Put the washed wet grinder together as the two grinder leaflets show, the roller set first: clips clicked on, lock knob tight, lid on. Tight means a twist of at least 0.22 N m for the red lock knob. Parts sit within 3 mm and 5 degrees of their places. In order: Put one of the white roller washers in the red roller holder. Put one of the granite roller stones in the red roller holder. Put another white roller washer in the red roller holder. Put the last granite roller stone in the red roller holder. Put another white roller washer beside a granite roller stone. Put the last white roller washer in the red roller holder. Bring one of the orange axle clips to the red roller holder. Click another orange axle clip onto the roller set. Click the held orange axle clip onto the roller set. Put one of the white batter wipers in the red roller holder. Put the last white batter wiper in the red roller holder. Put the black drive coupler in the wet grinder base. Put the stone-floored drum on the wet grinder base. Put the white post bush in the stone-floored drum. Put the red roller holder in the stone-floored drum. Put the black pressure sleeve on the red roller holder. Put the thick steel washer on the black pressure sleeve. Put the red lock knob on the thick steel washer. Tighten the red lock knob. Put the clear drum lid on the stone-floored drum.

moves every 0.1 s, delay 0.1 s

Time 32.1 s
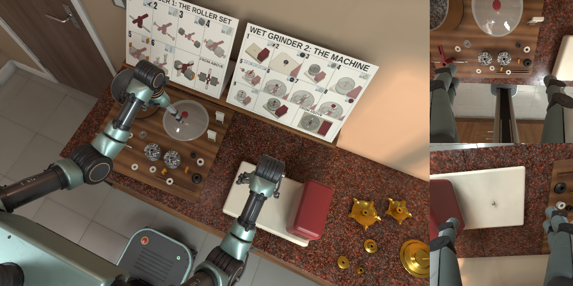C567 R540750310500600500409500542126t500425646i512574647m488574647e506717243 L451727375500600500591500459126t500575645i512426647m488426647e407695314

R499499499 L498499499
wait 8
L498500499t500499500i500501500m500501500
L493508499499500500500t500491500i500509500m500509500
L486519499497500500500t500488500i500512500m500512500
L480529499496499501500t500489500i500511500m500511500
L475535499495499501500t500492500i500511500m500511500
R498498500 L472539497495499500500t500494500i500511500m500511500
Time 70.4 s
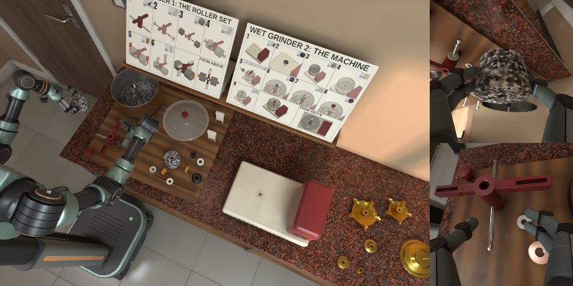C567 R391804384434575507529516594069t500456644i512543645m488543645e397757307 L337783419550586507476506597068t500545645i512461642m488460642e275760348

R497506499
R494512500
R492514500
R492514500 Lm500523496
R494514500
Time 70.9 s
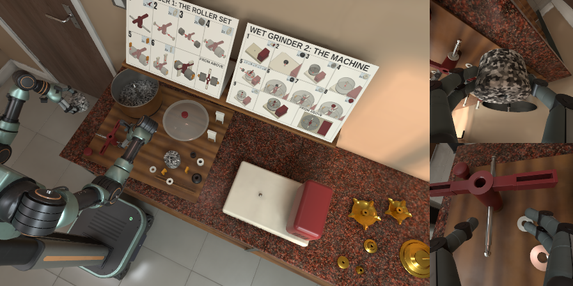C567 R389809385434575507529516594069t500456644i512543645m488543645e396757307 L337783419550586507476506597068t500545645i512461642m488460642e275760348

R496512499
R498510499
R501508498
R506503494
R512500488
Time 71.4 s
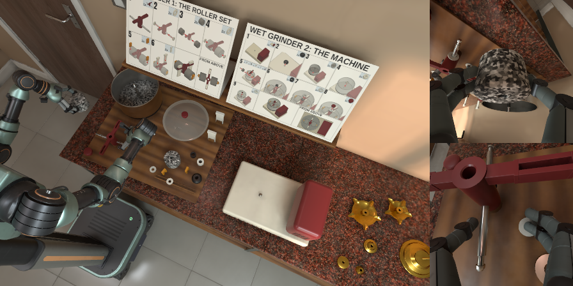C567 R387816385434575507529516594069t500456644i512543645m488543645e395756308 L337783419550586507476506597068t500545645i512460642m488459642e275760348

R514500485
R514500485
R515499486
R515500486500500501500
R514500486
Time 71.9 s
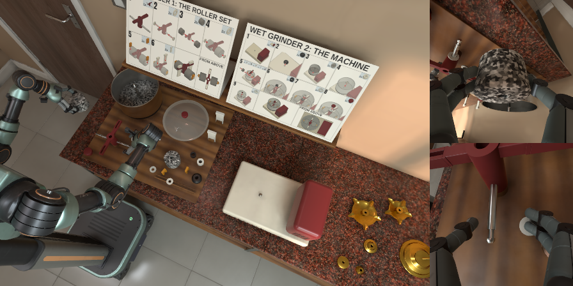C567 R394816379434575508529515594070t500456644i512543645m488543645e400758303 L337783419550586507476506597068t500545645i512460642m488459642e275760348

R514500485
R515500485
R515500485
R514500485
R515500485m500499500
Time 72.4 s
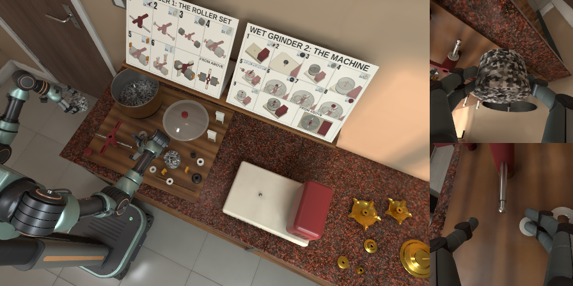C567 R402816372434574508528515595070t500456644i512543645m488543645e406758297 L337783419550586507476506597068t500545645i512460642m488459642e275760348

R515500485
R515500485
R514500485
R514500485
R514500487
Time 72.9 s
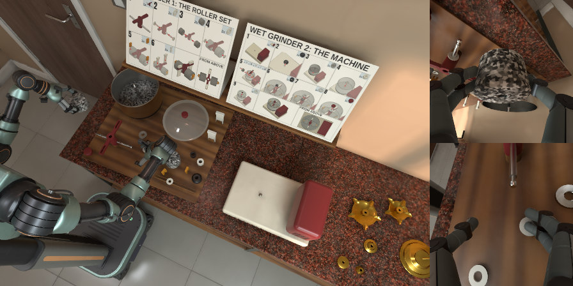C567 R410816365434574508528515595070t500456644i512543645m488543645e411758291 L337783419550586507476506597068t500545645i512460642m488459642e275760348

R512499488
R507491492
R503483496
R504479499
R507478498
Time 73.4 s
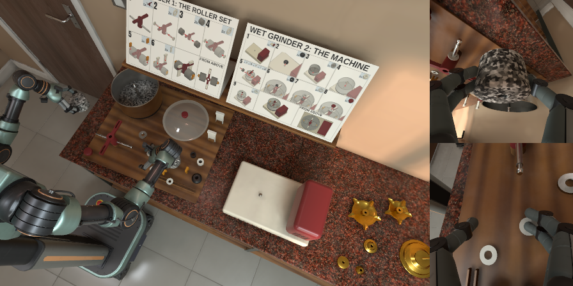C567 R416813360434575508529516594069t500456644i512543645m488543645e415757287 L338783419550586507476506597068t500545645i512460642m488459642e275760348

R509482498
R508487498
R505492499
hold
hold
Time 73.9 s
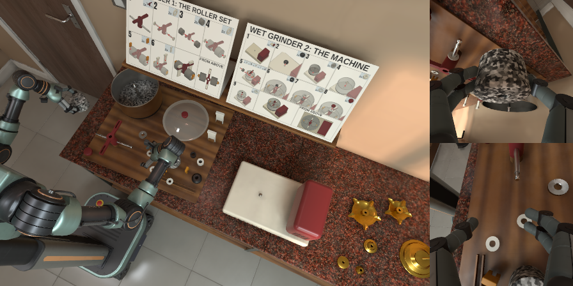C567 R420805360434575508529516594069t500456644i512543645m488543645e419756286 L338783419550586507476506597068t500545645i512460642m488459642e275760348

hold
hold
R500500497499500494500t500503496i500496494m500496494
R500501495499499487500t500508491i500488485m500488485
R500501492498498481500t500511486i500489486
R501501490497498477500t500510490i500498496m500499496
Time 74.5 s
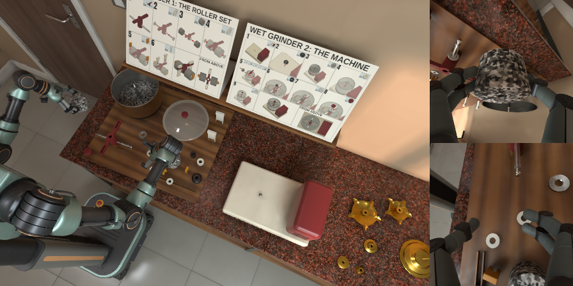C567 R420805359441580506529514595059t500460640i512536639m488536639e418757284 L338783419550586507476506597068t500545645i512460642m488459642e275760348

R501500489497500475500t500506499i500500502m500500502
R502500487497501474500t500494505i500498498m500498498
R503499486497502476500t500496500
R504498485497502479500t500501495i500498497
R505498487498502484500t500504496i500497499m500500499
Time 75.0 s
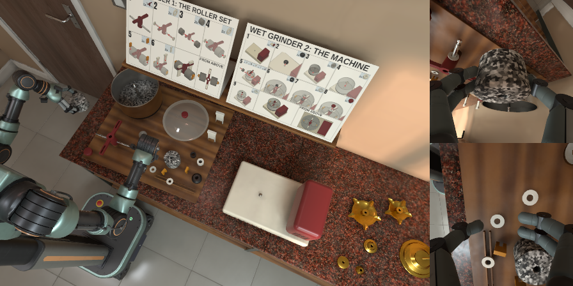C567 R422806353482598502534504594047t500465635i512530631m488530631e402762279 L337783419550586507476506597068t500545645i512460642m488459642e275760348

R504498490499502489500t500510496i500492498m500495498
R502499494499501494500t500501499i500500501m500499500
Rt500499500i500502501
Ri500504501m500502501
Rt500499500
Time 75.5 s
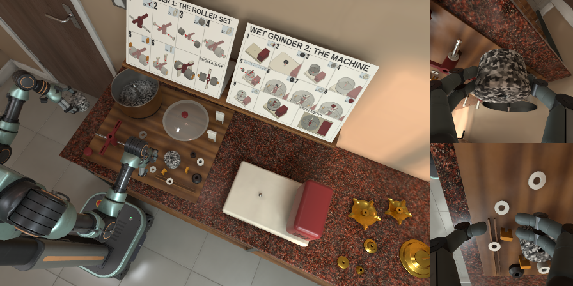C567 R424806349500600500537500593039t500471629i512527631m488528630e394763277 L337783419550586507476506597068t500545645i512460642m488459642e275760348

R500500499
R500508499
R500516500501500500500
R500521499
R500522499
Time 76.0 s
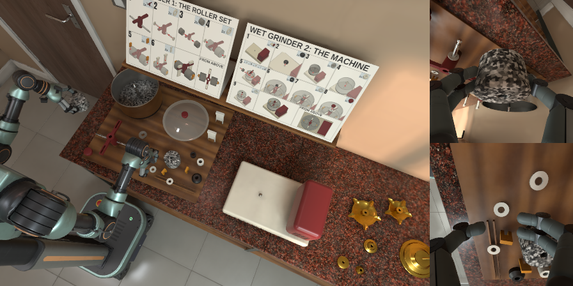C567 R425810349500600500537500593042t500470629i512529631m488529630e394763277 L337783419550586507476506597068t500545645i512460642m488459642e275760348

R500522499
R500520499
R500516499
R500513499
R500507499
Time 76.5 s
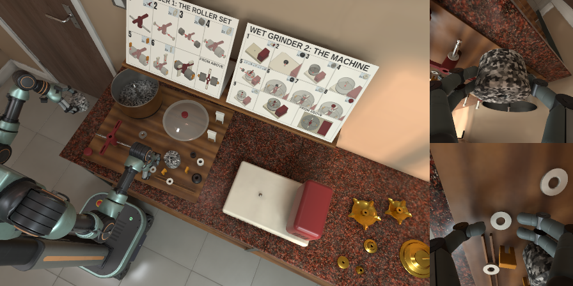C567 R425821349500600500537500593042t500470629i512529631m488529630e392763276 L337783419550586507476506597068t500545645i512460642m488459642e275760348

hold
hold
Rt500505500i500496500m500496500
Rt500506500i500495500m500495500
Ri500495500m500495500
Rt500503500i500495500m500495500
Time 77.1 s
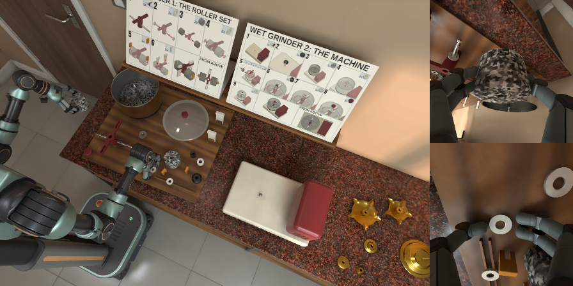C567 R425823349500600500537499593035t500474629i512526631m488526630e392763276 L337783419550586507476506597068t500545645i512460642m488459642e275760348

Ri500495500m500495500
Rt500502500i500495500m500495500
R500500499t500503500i500495500m500495500
Rt500503500i500495500m500495500
Rt500499500i500501500m500498500
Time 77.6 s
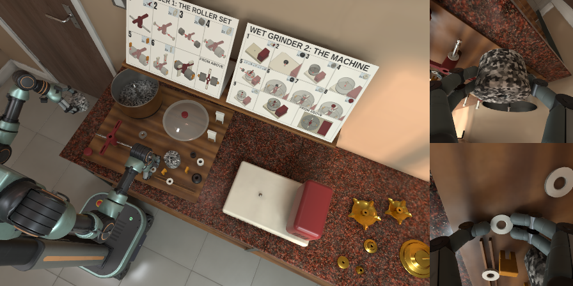C567 R425823349500600500537500593025t500477629i512519631m488519630e392763276 L337783419550586507476506597068t500545645i512460642m488459642e275760348

Rt500501499i500499499m500499499
Rt500503498i500498498m500498498
hold
Rt500504499i500497499m500497499
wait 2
R500488499
R499478501500499502500
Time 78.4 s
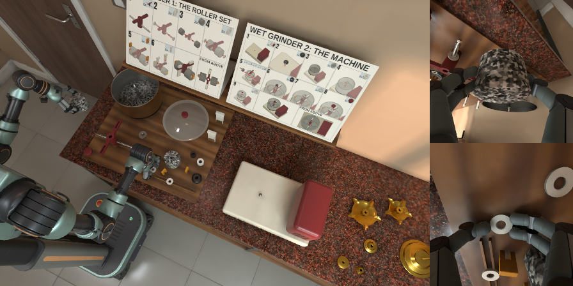C567 R425823349500600500537500593024t500477629i512519630m488518630e392763276 L337783419550586507476506597068t500545645i512460642m488459642e275760348

R494479509502498509500i500496499 Lt500466491i500523496m500524496
R489485518504496517500m500497499
R487489523506495523500
R485492525507495526500t500505498m500496499
R484494525508496527500i500495498m500496498
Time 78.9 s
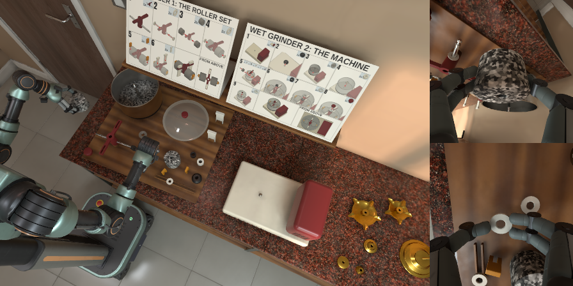C567 R419814358473596506530503595024t500477630i512519631m488518630e401762281 L337783419550586507476506597068t500544645i512460642m488459643e275760348

R484495522508498526500
R484496518508500527500
R486497514509501527500
R488498510510503525500
R490499508510505524500
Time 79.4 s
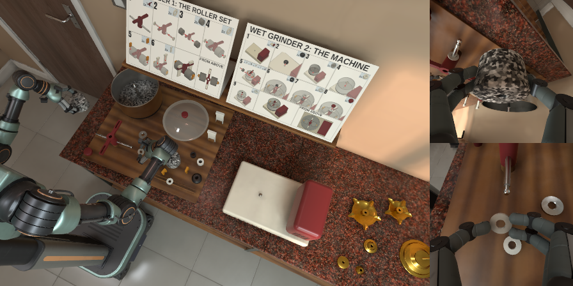C567 R410812369430569518527503596024t500477630i512518631m488518630e412758289 L337783419550586507476506597068t500544645i512460642m488458643e275760348

R491498505509505522500
R492498503508505518500
R494499501506504513500
R496499500504503509500
R498499499502502505500
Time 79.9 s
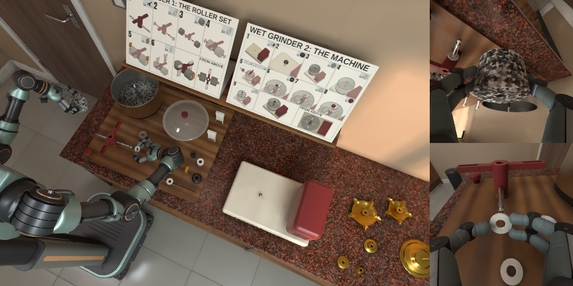C567 R406811372414540531534500594024t500477630i512518631m488518630e415756293 L337783419550586507476506597068t500544645i512460642m488458643e275760348

R499499499
hold
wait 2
R497500499
R495501500
R495501501
